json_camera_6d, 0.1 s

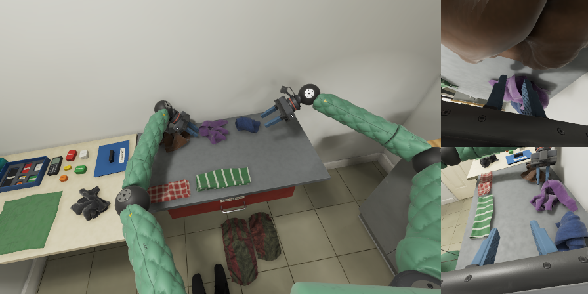R 204 -122 1020, -81 48 33, -16 -74 66, 53. L -130 -80 1210, 73 51 46, 12 -76 64, 28. Base. Camera 1645, -7 -65 -75
{"right": {"position": [0.204, -0.122, 1.020], "rotation": [-0.558, -0.480, -0.677, -0.161, -0.737, 0.656], "gripper": 0.053}, "left": {"position": [-0.130, -0.080, 1.210], "rotation": [-0.676, 0.413, 0.610, 0.119, -0.757, 0.643], "gripper": 0.028}, "base": [0.000, 0.000, 0.000]}

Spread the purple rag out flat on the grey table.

{"right": {"position": [0.204, -0.122, 1.021], "rotation": [-0.557, -0.481, -0.677, -0.161, -0.737, 0.657], "gripper": 0.053}, "left": {"position": [-0.123, -0.077, 1.212], "rotation": [-0.675, 0.412, 0.612, 0.119, -0.757, 0.642], "gripper": 0.028}, "base": [0.000, 0.000, 0.001]}
